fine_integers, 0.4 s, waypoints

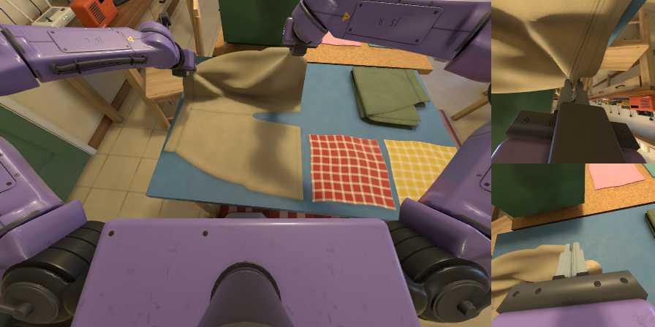R 640 -153 981, 74 -7 -67, -10 -100 0, 4. L 653 197 898, 69 -7 -72, 11 99 0, 10. Base. Head 0 66. Camera 88 0 1288, 42 0 -91, 0 -100 0
63954,-15303,98054,28378,-1438,12522,425,65316,19680,89816,1261,23694,-521,1046,0,0,0,-14,11534

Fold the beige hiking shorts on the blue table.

60555,-14898,100454,28194,-1390,12791,141,63517,19883,91016,1244,23466,-521,517,4,-1,1,3,11420
